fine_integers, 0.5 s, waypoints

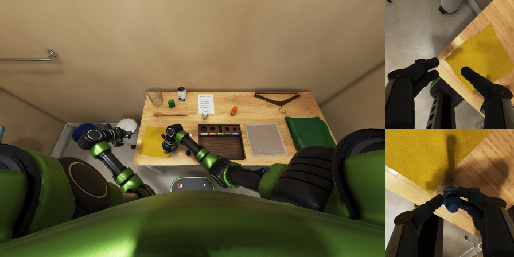R 372 133 74, 3 -3 -100, 64 -77 5, 18, tips 0 -17 145, 12 18 146, -12 18 146. L 394 400 234, 16 13 -98, 62 -79 0, 36, tips 0 27 145, 12 -25 147, -12 -25 147. Base. Camera 95 -1 970, 44 -2 -90, -4 -100 0
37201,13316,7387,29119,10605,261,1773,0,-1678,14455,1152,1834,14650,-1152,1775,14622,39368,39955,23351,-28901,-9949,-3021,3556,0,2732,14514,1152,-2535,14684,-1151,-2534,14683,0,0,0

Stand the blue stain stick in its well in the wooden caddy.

37558,12398,9722,29215,10208,355,249,0,-370,13935,1151,609,14261,-1152,663,14240,39362,39954,23352,-28901,-9950,-3023,3615,0,2759,14519,1151,-2545,14657,-1152,-2544,14657,0,0,0
